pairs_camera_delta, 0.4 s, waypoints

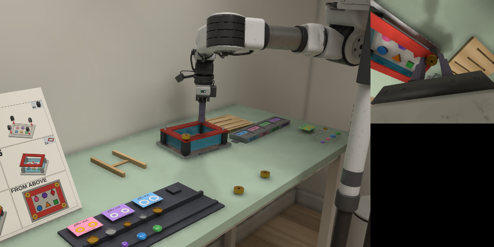R 58 -22 1420, -3 95 32, 5 -32 95, 32. Base. Camera 499, 3 -95 -32

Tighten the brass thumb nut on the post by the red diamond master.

position x=+0 y=+0 z=+0 rotation rx=+1.7 ry=-45.7 rz=-15.6 | base forward=+0 left=+0 turn_left=+0.0
